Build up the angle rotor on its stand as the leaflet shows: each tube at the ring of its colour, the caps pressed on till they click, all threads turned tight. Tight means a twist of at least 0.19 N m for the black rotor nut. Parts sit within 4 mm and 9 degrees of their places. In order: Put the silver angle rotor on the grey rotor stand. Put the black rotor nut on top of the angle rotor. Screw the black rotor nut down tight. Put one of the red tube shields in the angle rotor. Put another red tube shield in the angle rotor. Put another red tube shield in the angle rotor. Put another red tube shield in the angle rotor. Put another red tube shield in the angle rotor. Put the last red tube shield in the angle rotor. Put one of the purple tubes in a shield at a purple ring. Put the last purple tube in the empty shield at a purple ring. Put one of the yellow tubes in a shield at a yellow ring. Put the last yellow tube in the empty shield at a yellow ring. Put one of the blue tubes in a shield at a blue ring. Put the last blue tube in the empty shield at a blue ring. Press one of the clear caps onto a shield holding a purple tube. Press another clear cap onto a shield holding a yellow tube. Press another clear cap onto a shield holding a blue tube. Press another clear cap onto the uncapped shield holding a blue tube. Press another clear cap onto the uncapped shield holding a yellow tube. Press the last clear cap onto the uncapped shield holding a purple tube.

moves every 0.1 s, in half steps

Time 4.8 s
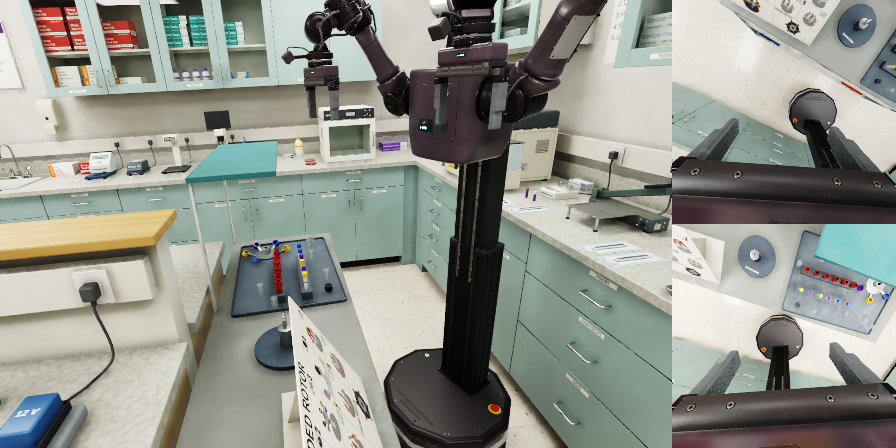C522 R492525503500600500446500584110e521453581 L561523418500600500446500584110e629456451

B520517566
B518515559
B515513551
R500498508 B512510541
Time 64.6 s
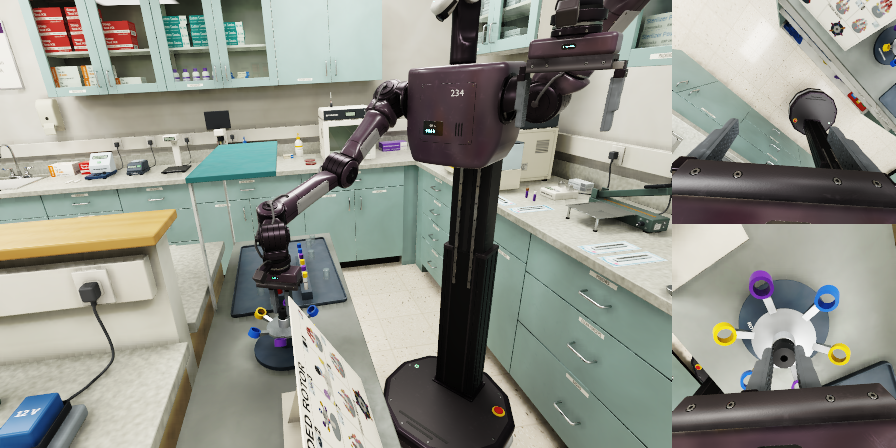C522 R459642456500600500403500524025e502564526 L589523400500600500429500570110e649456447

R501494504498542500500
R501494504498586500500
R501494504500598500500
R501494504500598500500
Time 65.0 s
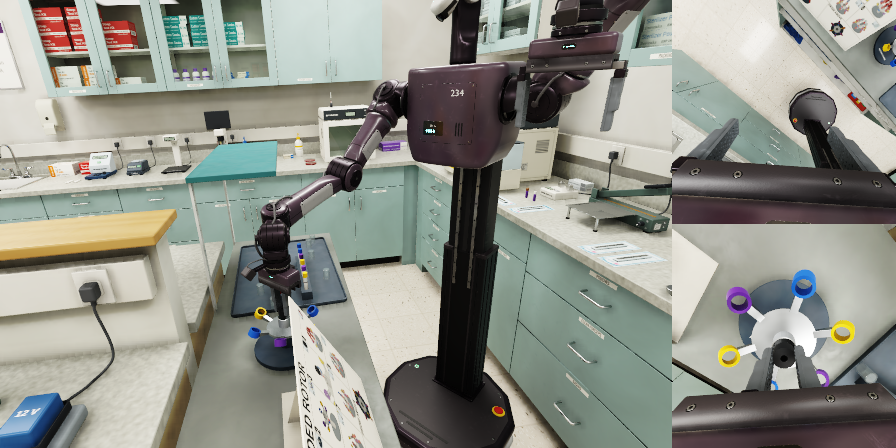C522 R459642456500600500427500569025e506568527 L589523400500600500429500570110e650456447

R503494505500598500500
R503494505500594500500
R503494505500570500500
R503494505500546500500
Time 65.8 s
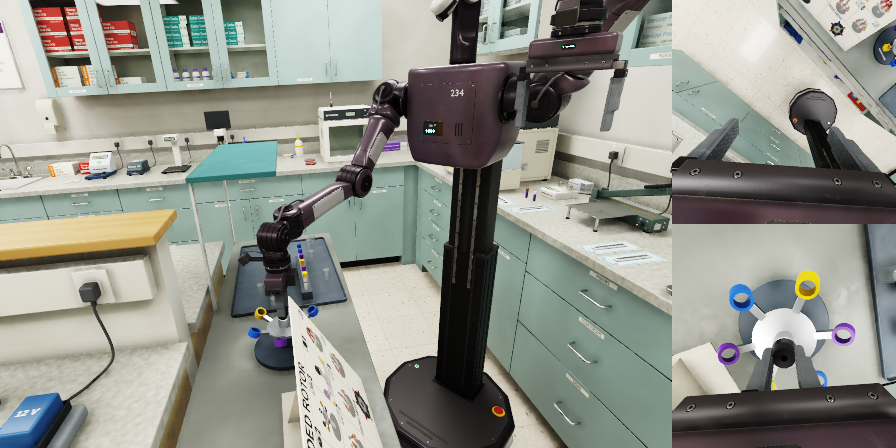C522 R459643457500600500512500599025e513573528 L589523400500600500429500570110e650456447

R504494503500560500500
R502494502500584500500
R502494502500594500500
R502494502500598500500
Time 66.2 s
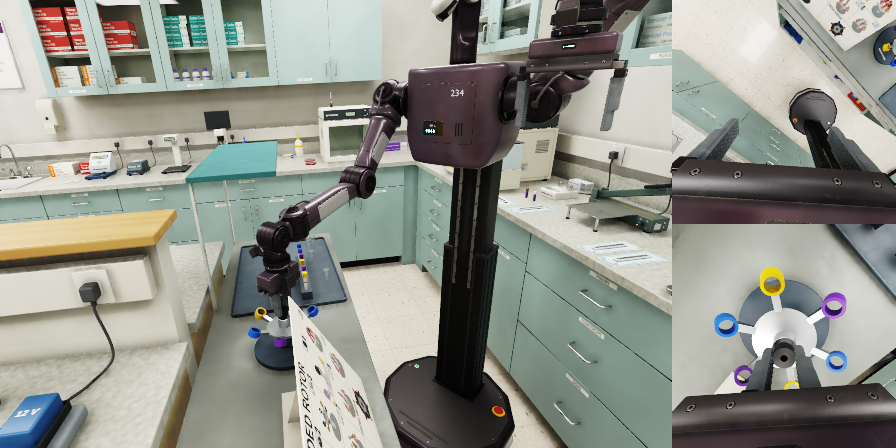C522 R459643457500600500565500576025e516574527 L589523400500600500429500570110e650456447

R502494502500598500500
R502494502500598500500e502492486
R502494502500598500500
R502494502500598500500
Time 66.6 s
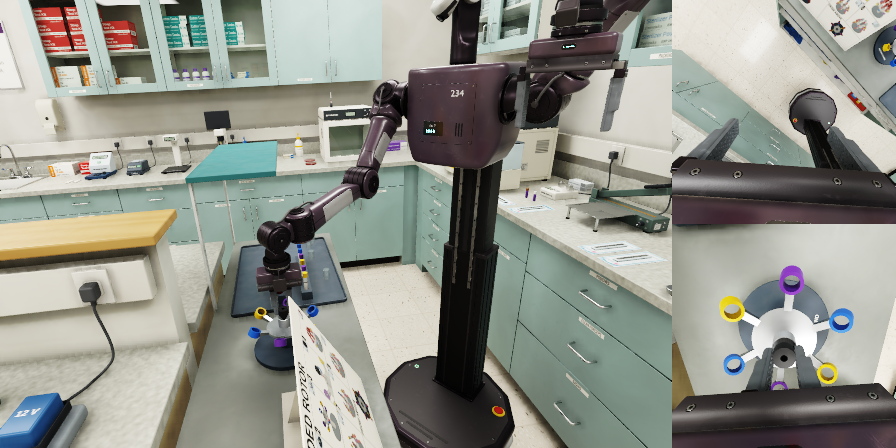C522 R459643457500600500598500519025e518574524 L589523400500600500429500570110e649456447

R502494502500598500500
R502494502500598500500
R502494502500598500500
R502494502500592500512
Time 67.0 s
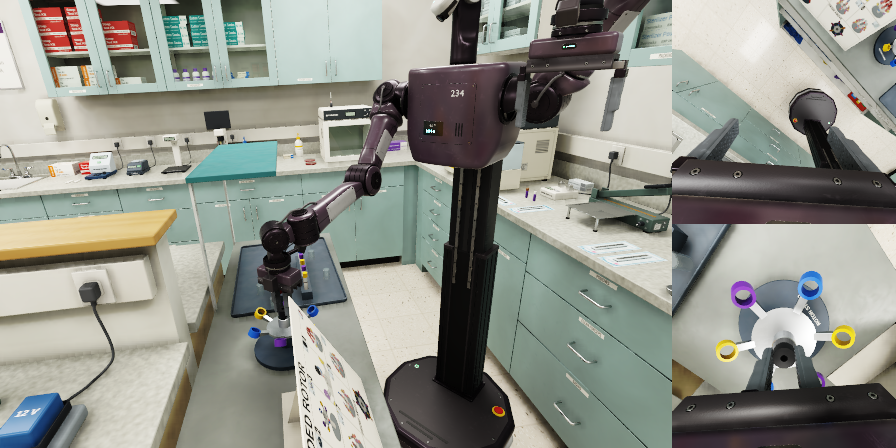C522 R459643457500600500579500439025e519570519 L589523400500600500429500570110e649456447

R502494502500560500500
R501494504500526500500
R501494504500508500500
hold
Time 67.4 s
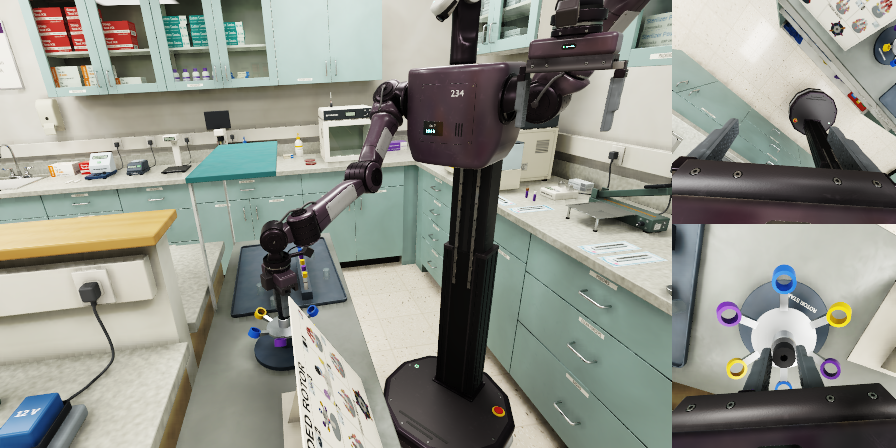C522 R459643457500600500558500418029e519568516 L589523400500600500429500570110e649456447

hold
hold
hold
hold
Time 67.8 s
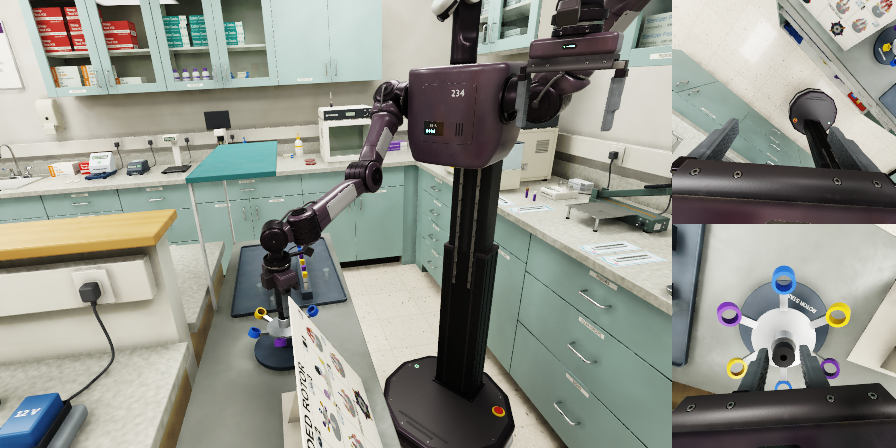C522 R459642457500600500558500418037e519568516 L589523400500600500429500570110e649456447

hold
hold
R501498504
R501500504
hold
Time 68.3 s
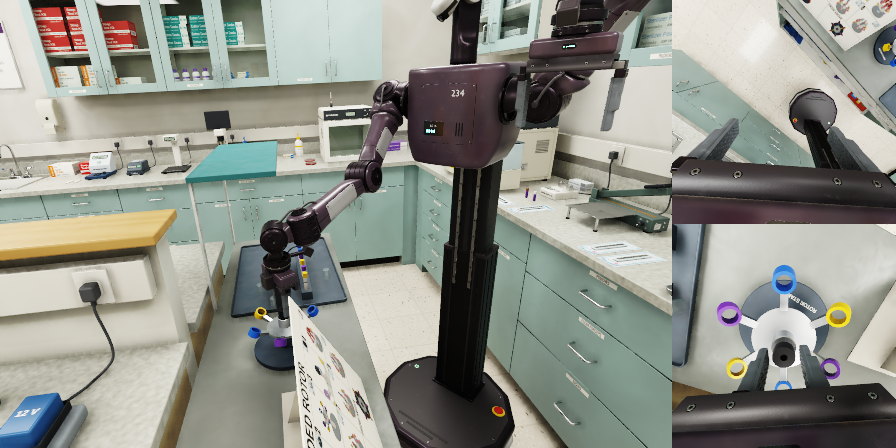C522 R459642457500600500558500419037e519567516 L589523400500600500429500570110e649456447

hold
hold
R499498504500458500500e496508514
R499498504500414500500
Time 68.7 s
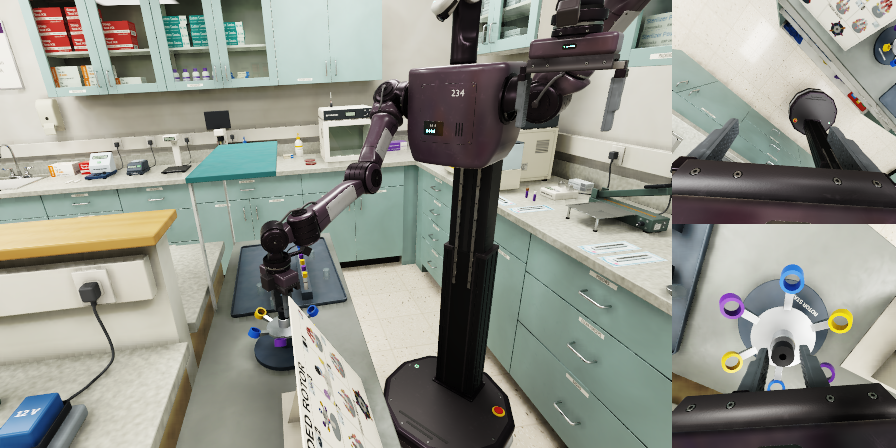C522 R459642456500600500575500433037e519569517 L589523400500600500429500570110e649456447

R501498506500400500500
R501498504498400500500
R501498506500402500500
R499498504500402500500
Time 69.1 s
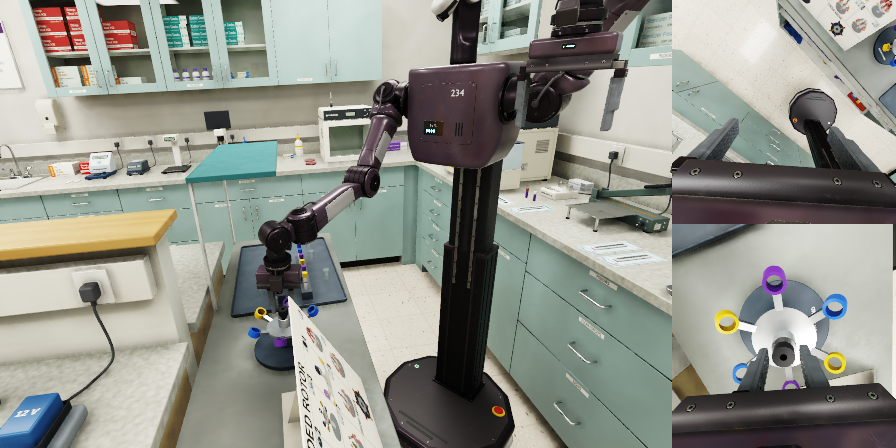C522 R459642457499600501600501504037e518573523 L589523400500600500429500570110e649456447

R499500504500402500500
R501498504498400498500
R501498504498400498500
R499498504500402500500
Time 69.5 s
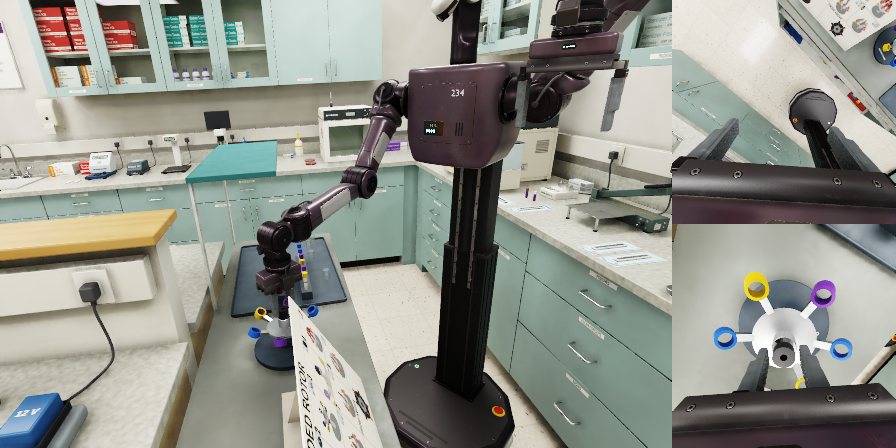C522 R459642457500600500569500573037e517574526 L589523400500600500429500570110e649456447

R500498502500402500500
R500498502500402500500
R502498502500402500500e472482500
R501498504500402498500
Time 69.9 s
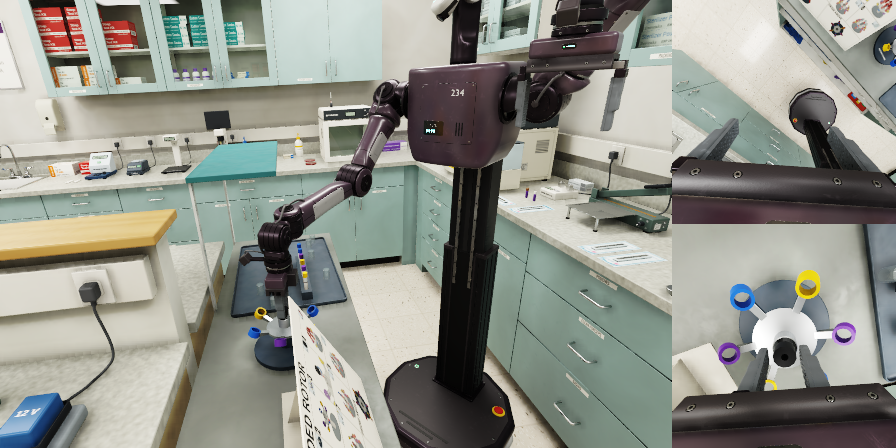C522 R459642456499600501500499600037e513573528 L589523400500600500429500570110e649456447

R499498506500402498500
R501498504498400498500
R501498504498400498500
R502496502500402500500
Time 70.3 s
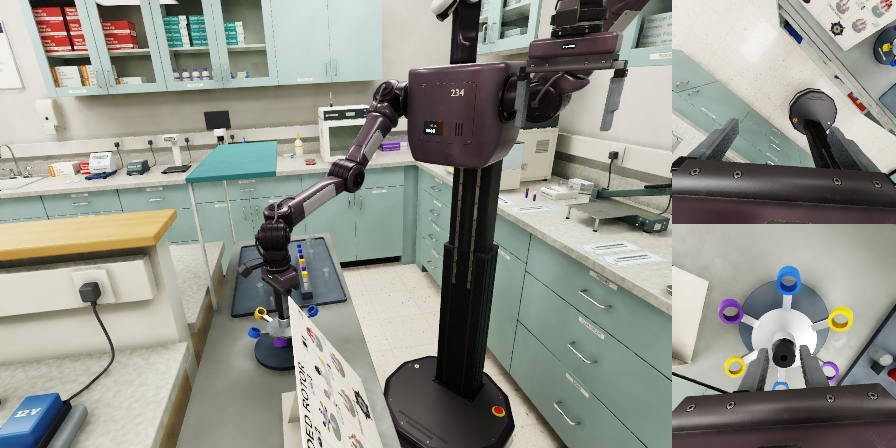C522 R459643457500600500430500572037e507569528 L589523400500600500429500570110e649456447

R501496504500402500500
R501498504500408500482
R501498504500440500500
R501496504500474500500
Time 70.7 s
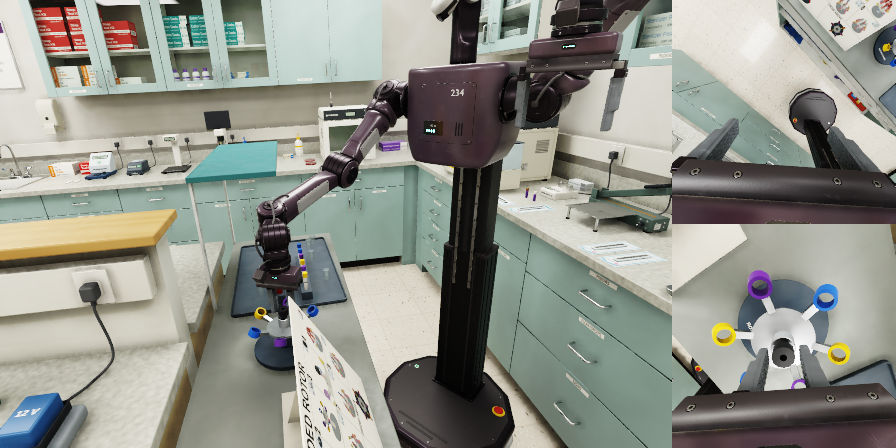C522 R459642457500600500403500523037e502564526 L589523400500600500429500570110e649456447

hold
R502498502
R502498502500500500500
hold
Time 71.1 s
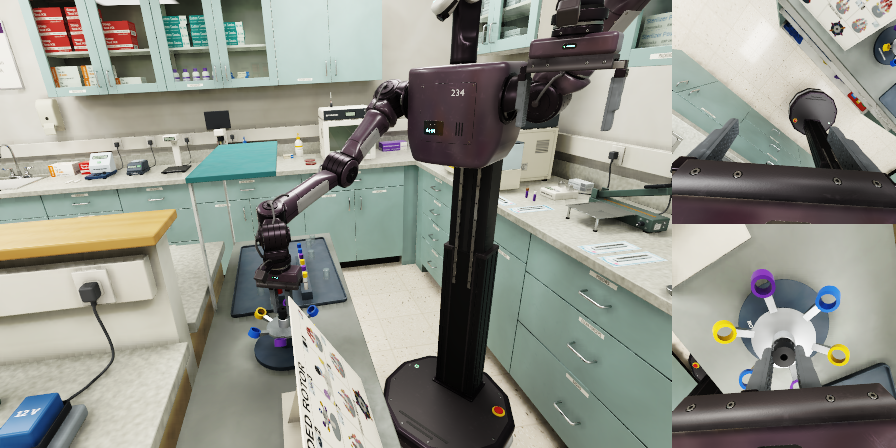C522 R459642457500600500402500522025e502563526 L589523400500600500429500570110e649456447

R502498502500500500493
R502498502500500500504
hold
hold
R502498502500540500500
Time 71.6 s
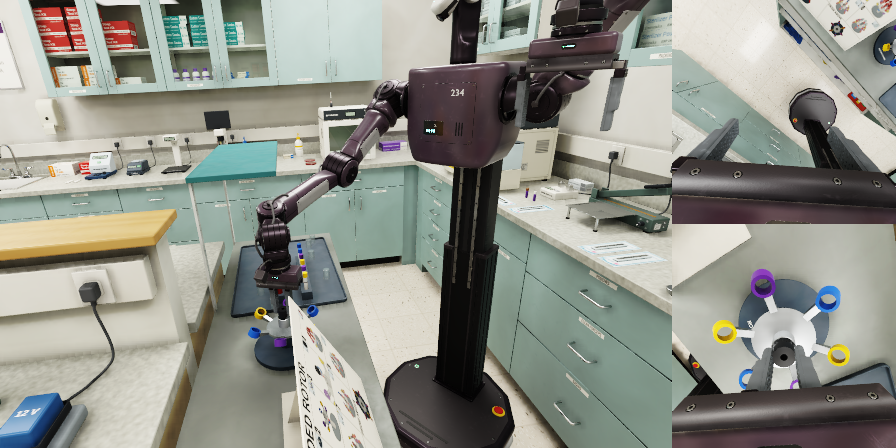C522 R459642457500600500402500521025e502563526 L589523400500600500429500570110e649456447

R502498502500580500500
R502498502500594500500
R502498502500596500500
R502498502500596500500
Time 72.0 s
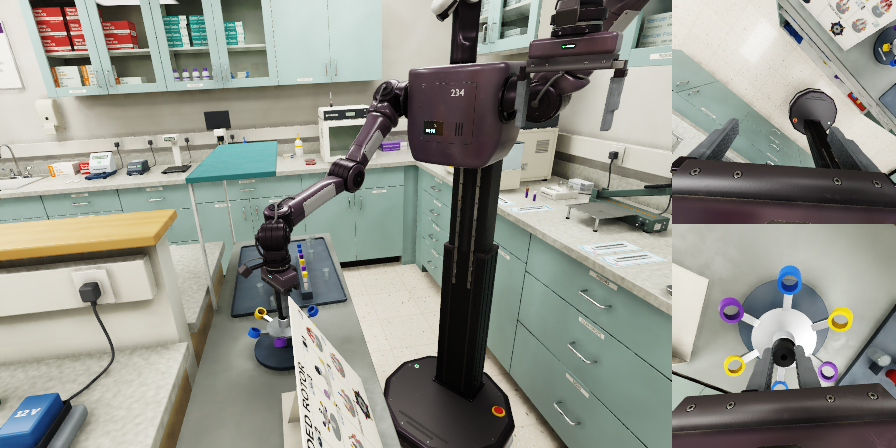C522 R459642457500600500436500577025e507568527 L589523400500600500429500570110e649456447

R502498502500594500500
R500498502500594502500
R500498502500596502500
R500498502498596500500
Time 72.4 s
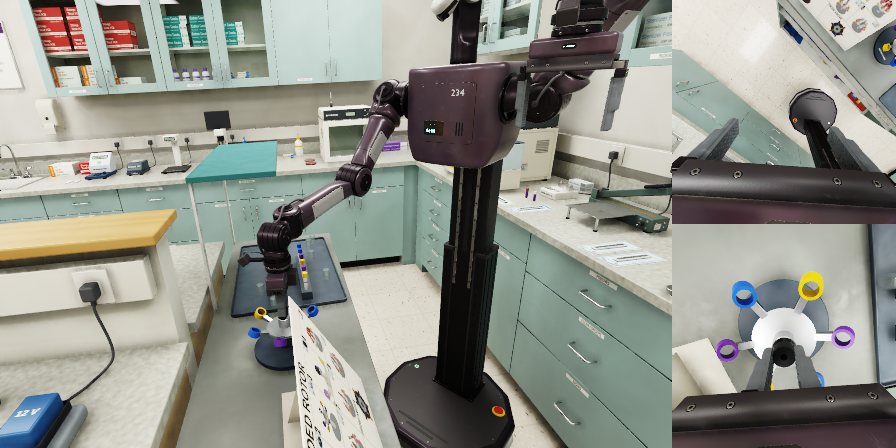C522 R459642457500600500512500599025e512572527 L589523400500600500429500570110e649456446

R500498502498594500500
R500498502500594500500
R500498502500594500500
R501498504498596502500e505500491
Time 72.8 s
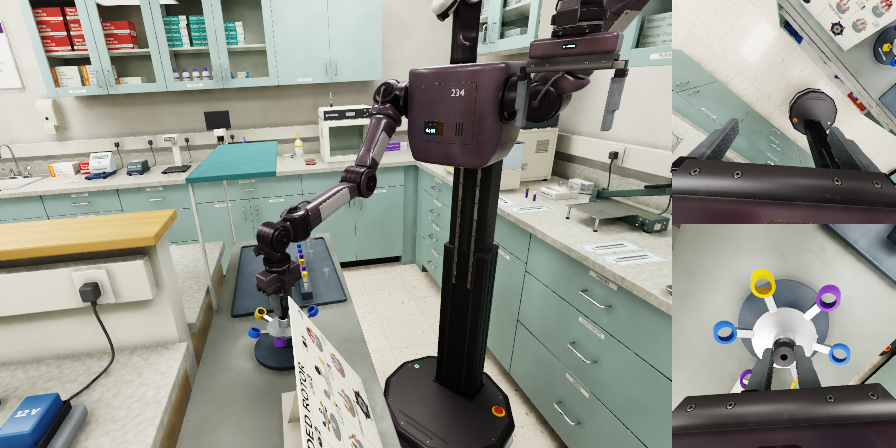C522 R459642457500600500575500567025e516573526 L589523400500600500429500570110e649456446

R501498504498592502500
R501498504500578500500
R501498504500566500500
R501498504500562500500
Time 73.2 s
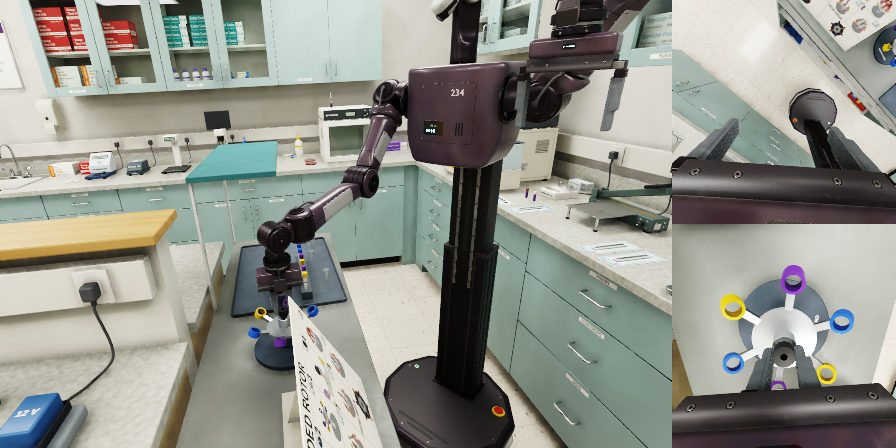C522 R459643456500600500599500516026e518573524 L589523400500600500429500570110e649456447

R501498504500484500500
R501498504500458500490
R501498504
hold
hold
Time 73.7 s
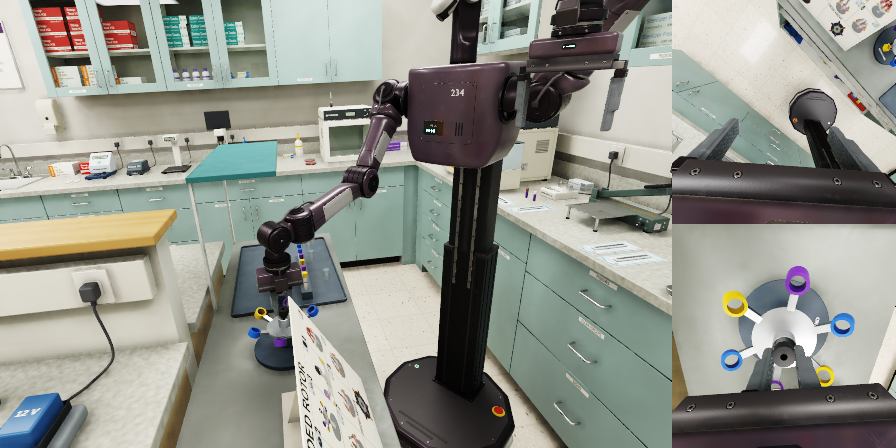C522 R459642456500600500596500528025e518573524 L589523400500600500429500570110e649456447

R501498504500526500504
R501498504500554500500
R501498504498566500500
R501498504500570500500
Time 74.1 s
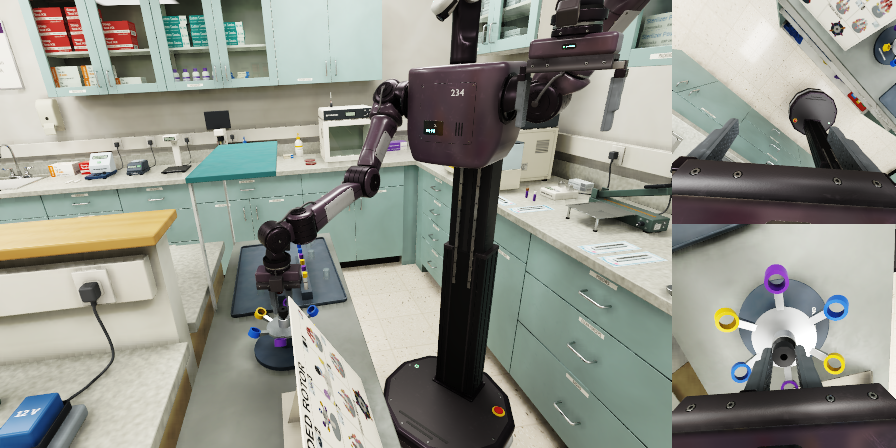C522 R459642456500600500600500498027e519573523 L589523400500600500429500570110e649456447

R501498504500568500490
R501498504500568500500
R501498504500566500500e496484481
R501498504500564500500
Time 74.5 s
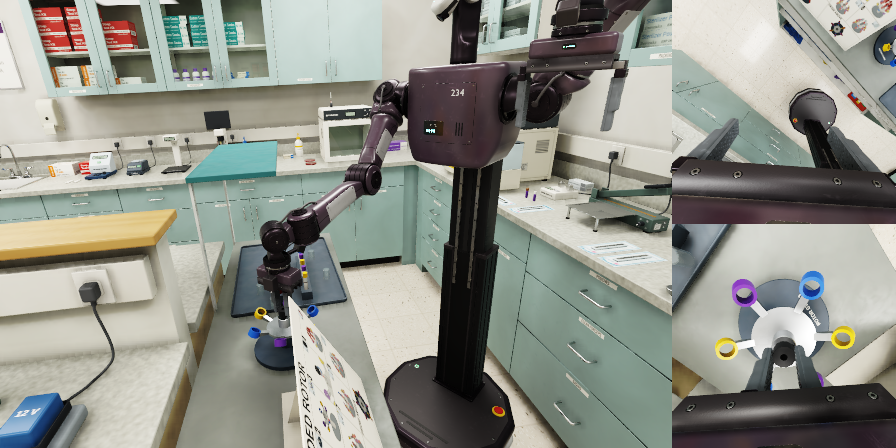C522 R459643456500600500583500444026e519570519 L589523400500600500429500570110e649456447

R501498504500564500500
R503498505500562500514
R503498505500540500500
hold
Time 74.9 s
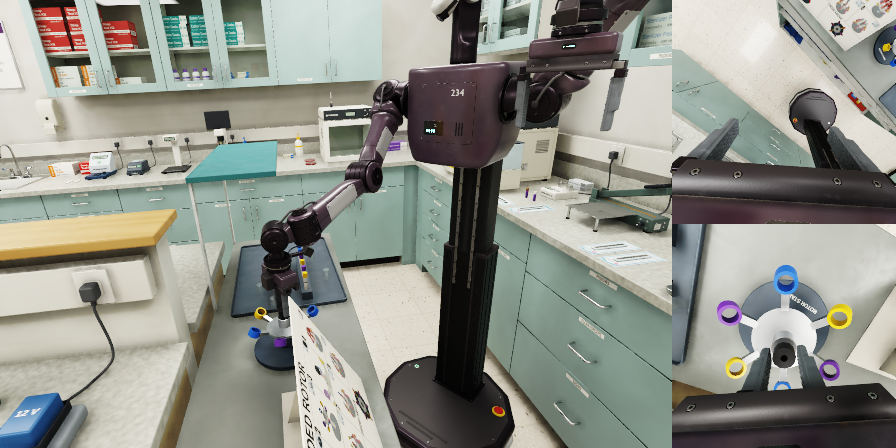C522 R459643457500600500559500419038e520568516 L589523400500600500429500570110e649456447

hold
R499498504500494500500
R499498504500456500500
R499496504500414500500e493514521
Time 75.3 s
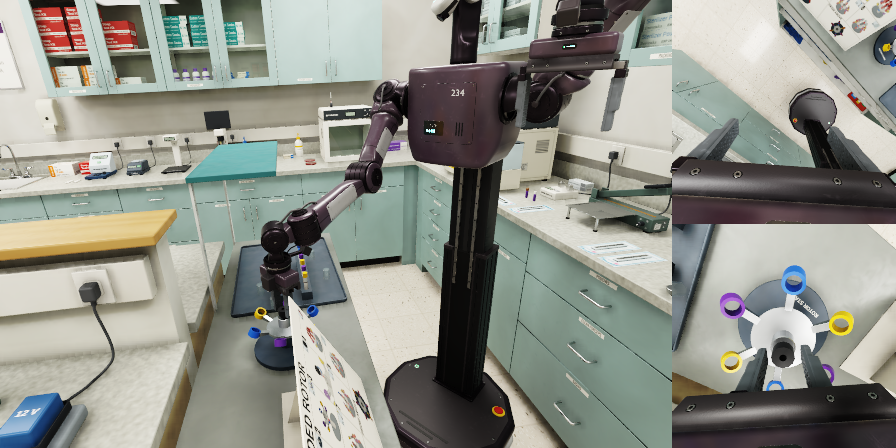C522 R459643456500600500570500428040e519568517 L589523400500600500429500570110e649456447

R499498504500396500500
R501500506500394500500
R501498506500394500500
R501498504500394498500
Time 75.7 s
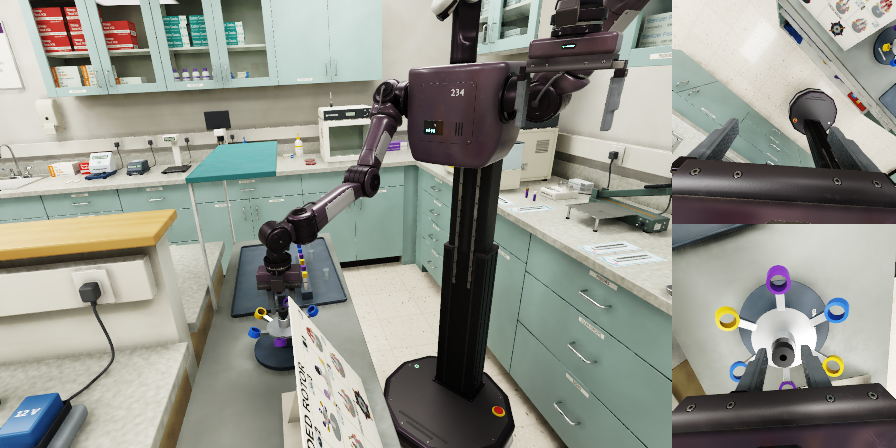C522 R459642457500600500600500501040e518573523 L589523400500600500429500570110e649456446

R500498502498394498500
R500498502498402500500
R499498504498440500500
hold
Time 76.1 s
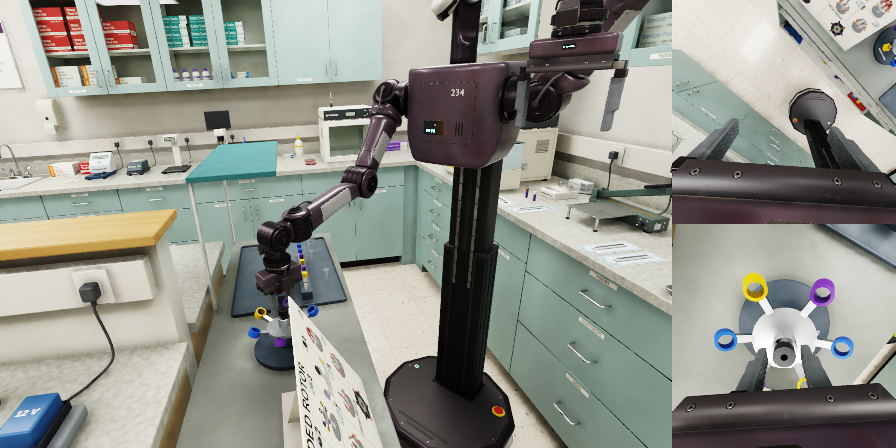C522 R459643457500600500577500564040e517574526 L589523400500600500429500570110e649456446

R501498504500498500500
hold
hold
R501476510500498500500
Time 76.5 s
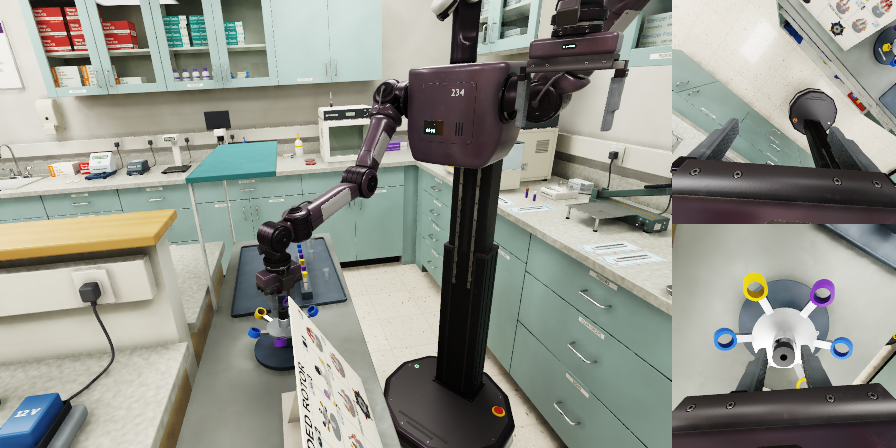C522 R459642457500600500577500564040e517574526 L589523400500600500429500570110e649456446

R497454524501494504490
R490462555505486509500
R482482588510476514500
R478498602512472518500
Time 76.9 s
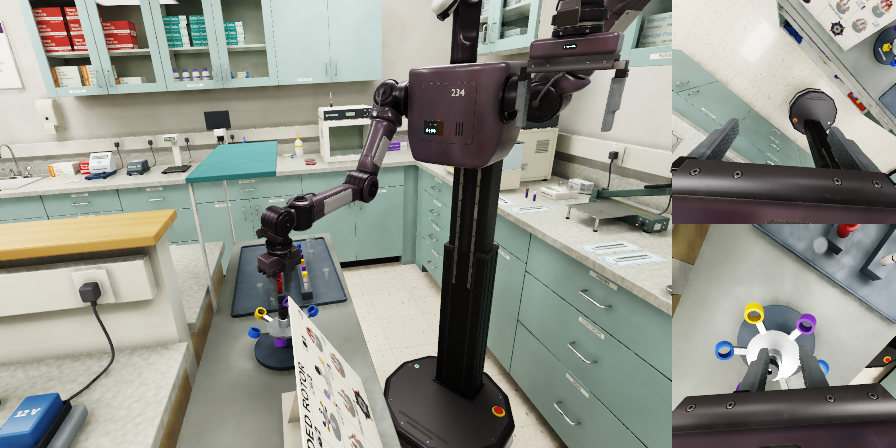C522 R457635467493600504569502572036e518580536 L589523400500600500429500570110e649456446

R478506602512472518500
R480512602512472516500
R478514600512472516500
R479516598512472518500
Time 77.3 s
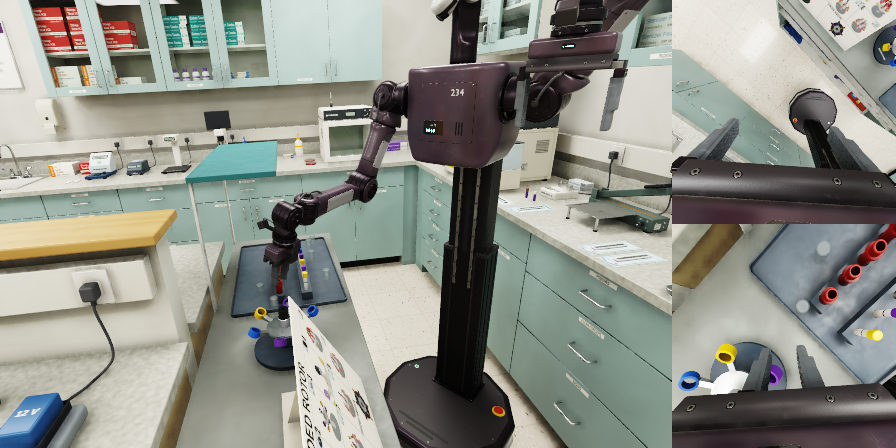C522 R451638492476597510549503587030e520586556 L589523400500600500429500570110e649456446

R479518598512472518500
R481522598512472518500
R481526594510474515500e494488590
R484530573509480511500e489484569
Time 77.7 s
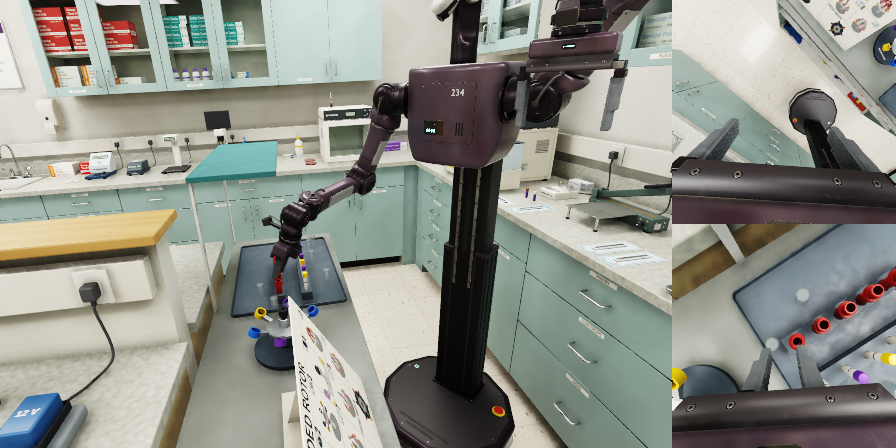C522 R447643513462592511530501596030e521586577 L589523400500600500429500570110e649456446

R490530547505488509500
R497518524503494505500
hold
R502500500
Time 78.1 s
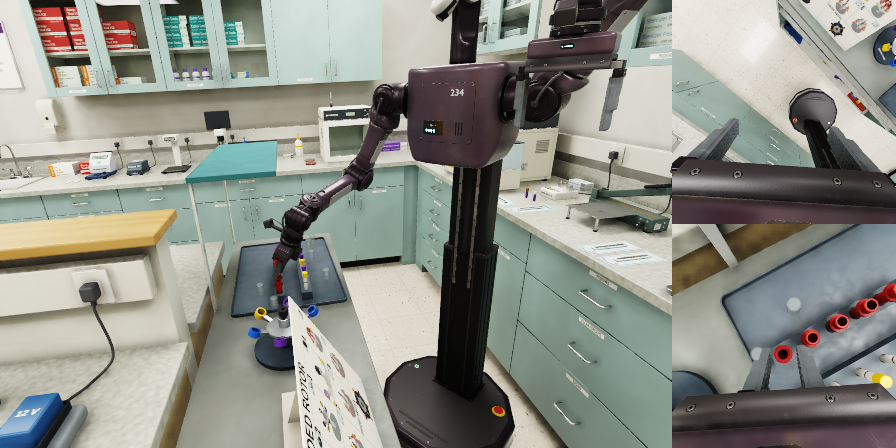C522 R446647517459591511525499597030e520584584 L589523400500600500429500570110e649456446

hold
R502500500
R502512500
R500526500498500500500
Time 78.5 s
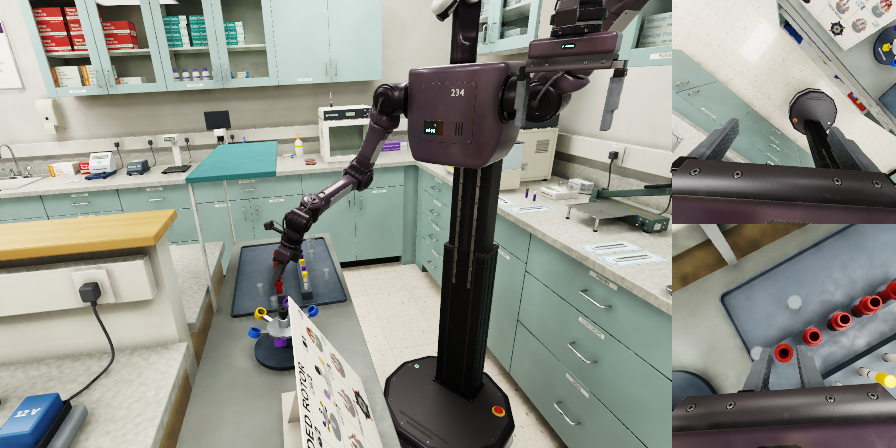C522 R446648516459591511525499597030e520584584 L589523400500600500429500570110e649456446

R500528502
R502524500
R502514500
R500506502
